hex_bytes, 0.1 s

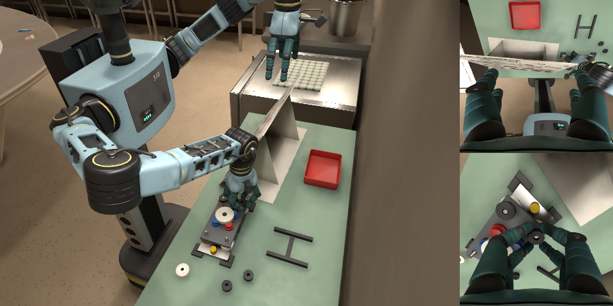R 5 667 533, 0 100 0, 92 0 40, 8, tips 19 -12 131, 19 12 131, -19 12 131, -19 -12 131. L 121 328 704, 0 100 0, -37 0 -93, 112, tips 19 66 131, 19 -66 131, -19 -66 131, -19 66 131. Base. Camera 729, -3 67 75, 100 5 0

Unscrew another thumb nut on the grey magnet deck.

805800808802803776FAB7FF8427FF8007BC7FC8007C37FF80082C7FF800800800800800800000800800800800800800800800800800800800800800800
